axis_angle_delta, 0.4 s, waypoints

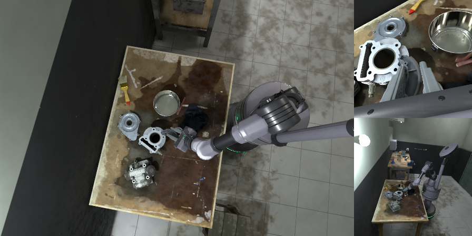R 539 211 121, 65 -23 -72, -35 -94 -2, 29. Camera 490 304 1164, 3 -16 -99, -98 -18 0

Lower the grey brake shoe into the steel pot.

position: 4.4 -14.4 -0.3; rotation: 0.04 0.27 -0.96 11.2; gripper: 0.0
